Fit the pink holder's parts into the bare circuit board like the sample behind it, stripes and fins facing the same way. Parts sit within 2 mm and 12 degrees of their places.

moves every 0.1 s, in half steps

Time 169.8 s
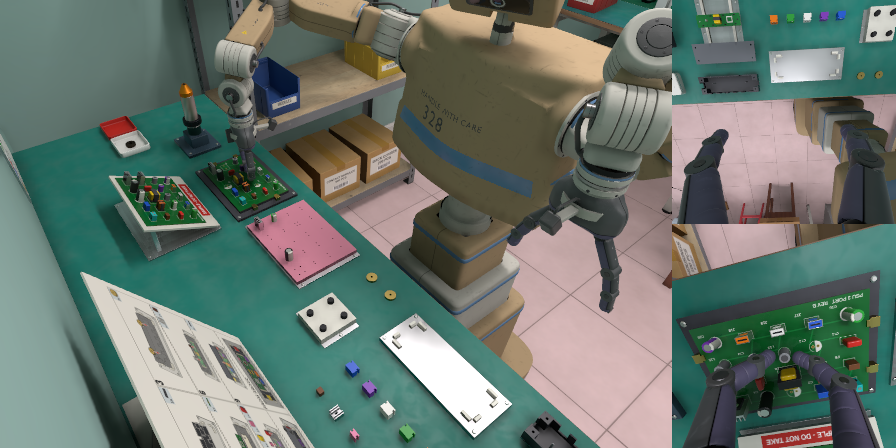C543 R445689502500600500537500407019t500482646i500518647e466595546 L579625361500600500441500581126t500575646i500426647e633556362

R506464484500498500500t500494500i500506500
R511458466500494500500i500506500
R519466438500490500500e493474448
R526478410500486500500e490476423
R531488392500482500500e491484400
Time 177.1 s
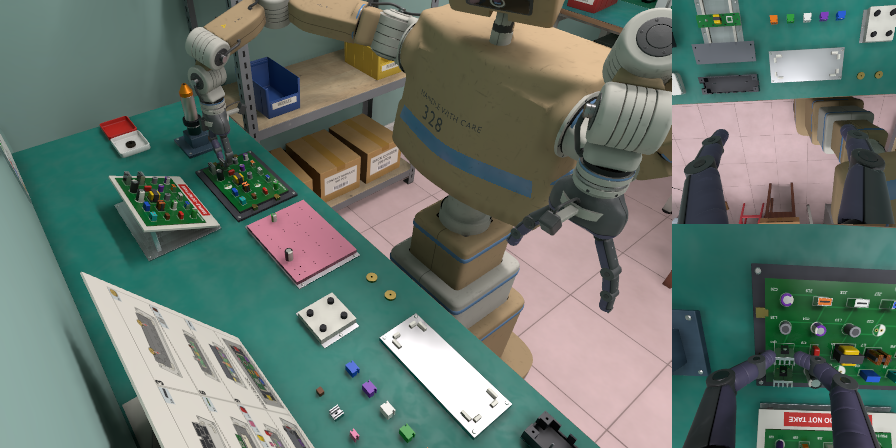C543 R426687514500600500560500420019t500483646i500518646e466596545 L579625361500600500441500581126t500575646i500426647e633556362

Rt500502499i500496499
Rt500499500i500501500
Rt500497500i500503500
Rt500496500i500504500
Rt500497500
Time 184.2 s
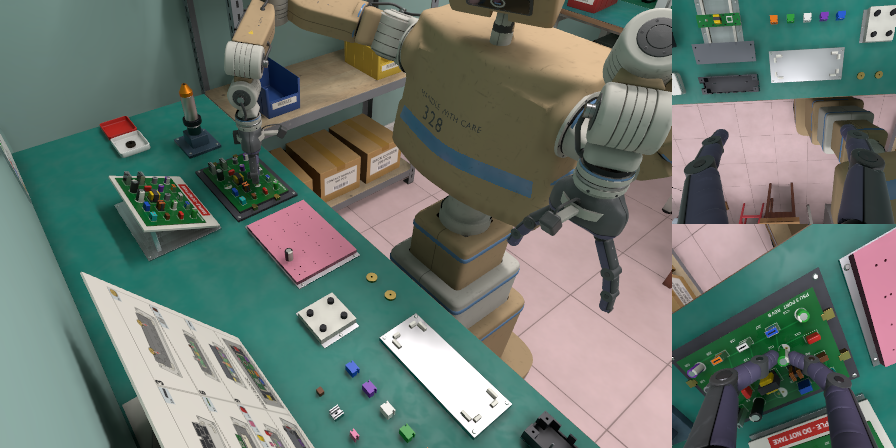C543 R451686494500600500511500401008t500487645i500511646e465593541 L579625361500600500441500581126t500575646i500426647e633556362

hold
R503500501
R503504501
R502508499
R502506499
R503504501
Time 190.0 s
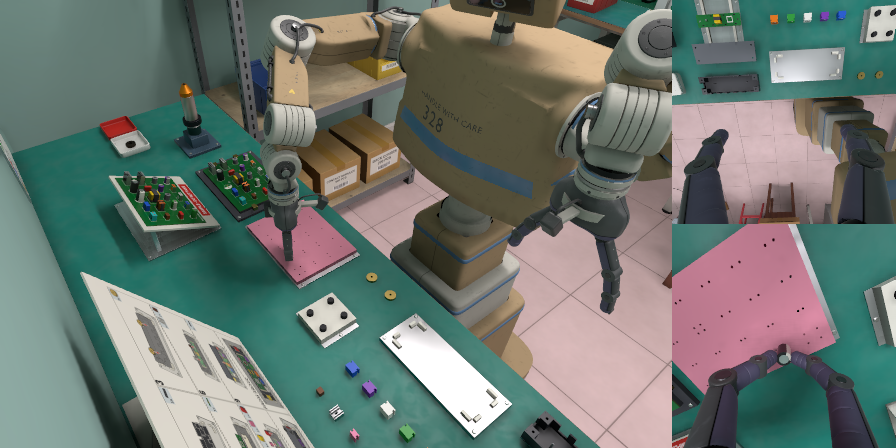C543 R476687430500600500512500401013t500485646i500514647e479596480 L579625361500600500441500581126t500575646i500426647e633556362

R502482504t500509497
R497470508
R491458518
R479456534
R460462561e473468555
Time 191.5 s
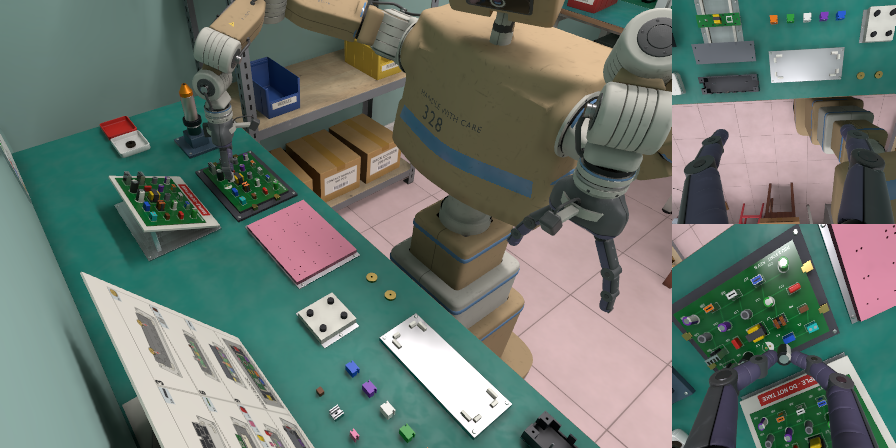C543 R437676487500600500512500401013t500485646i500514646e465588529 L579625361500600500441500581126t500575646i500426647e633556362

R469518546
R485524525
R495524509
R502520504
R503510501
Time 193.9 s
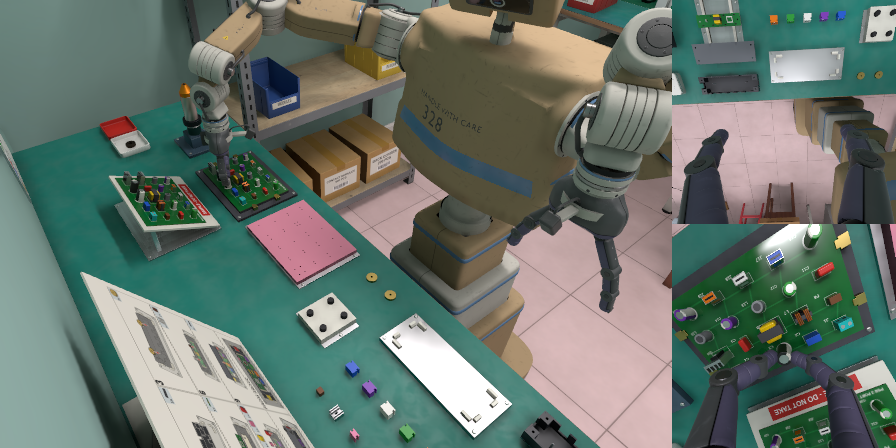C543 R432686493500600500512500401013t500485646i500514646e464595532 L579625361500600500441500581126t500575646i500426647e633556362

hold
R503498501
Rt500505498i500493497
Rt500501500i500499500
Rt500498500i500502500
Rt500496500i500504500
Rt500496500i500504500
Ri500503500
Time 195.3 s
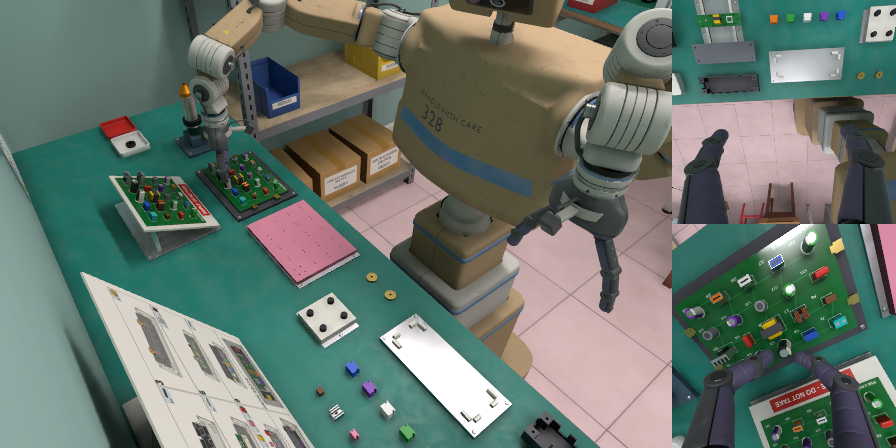C543 R432681493500600500512500401023t500480646i500520647e464593532 L579625361500600500441500581126t500575646i500426647e633556362

R507432506t500490500i500510500
R518424514t500487500i500513500e514456516
R533426522e520450528
R547434533e524452542
R548452537e523464544
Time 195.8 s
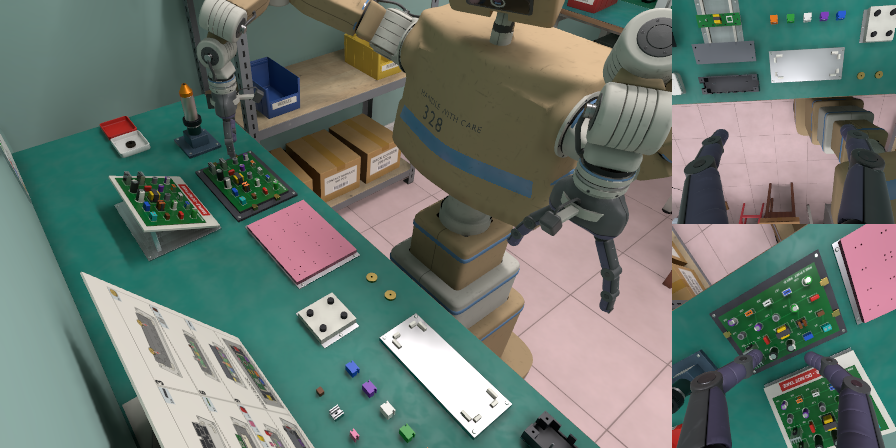C543 R440663498499600500512500401049t500467646i500532647e469582540 L579625361500600500441500581126t500575646i500426647e633556362

R541474531e516482534
R527490520
R512496507
R505498502
hold
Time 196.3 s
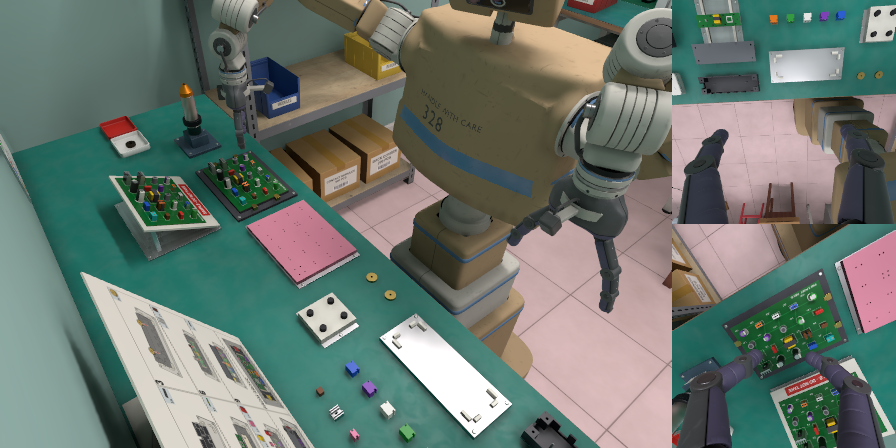C543 R444661502500600500512500401049t500467646i500533647e471580546 L578625361500600500441500581126t500575646i500426647e633556362

hold
hold
hold
hold
hold
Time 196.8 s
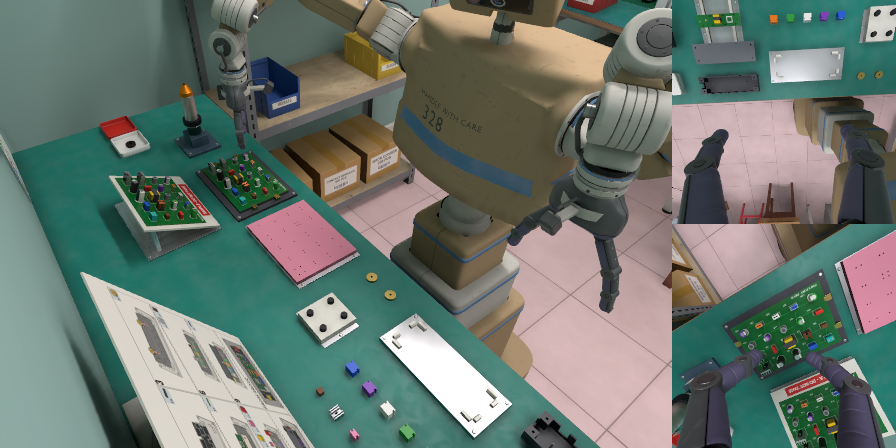C543 R444661502500600500512500401049t500467646i500533647e471580546 L579625361500600500441500581126t500575646i500426647e633556362

hold
hold
hold
hold
hold
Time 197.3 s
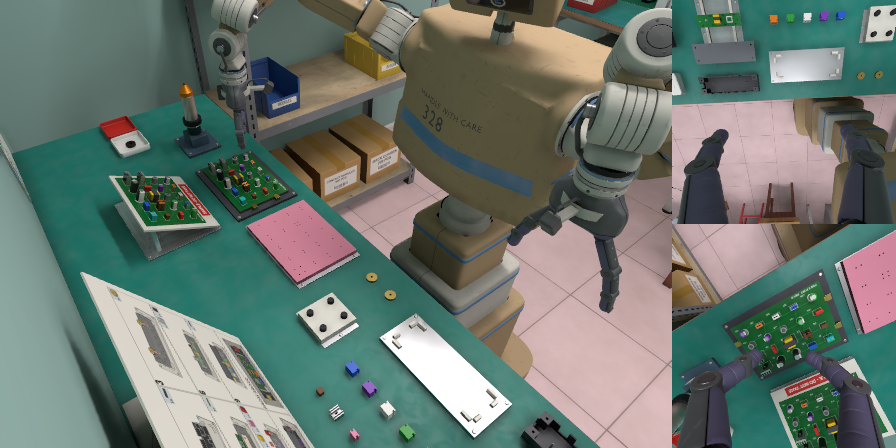C543 R444661502500600500512500401049t500467646i500533647e471580546 L579625361500600500441500581126t500575646i500426647e633556362

done
